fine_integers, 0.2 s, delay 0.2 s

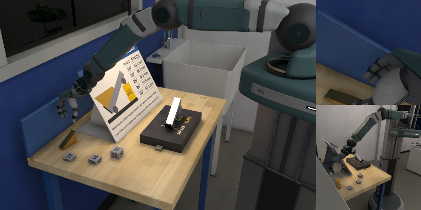R 306 -694 981, 14 1 -99, 13 -99 0, 44, tips 15 18 124, 21 76 125, 4 77 125. Base. Camera 852 273 1596, -65 -60 -46, -69 73 2
30576,-69431,98148,-31215,-1976,-2205,4358,1479,1779,12402,2102,7620,12512,419,7653,12482,0,0,0

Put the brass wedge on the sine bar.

30596,-69424,95799,-31224,-1983,-2200,4388,1491,1753,12403,2098,7625,12509,422,7659,12478,26,0,4
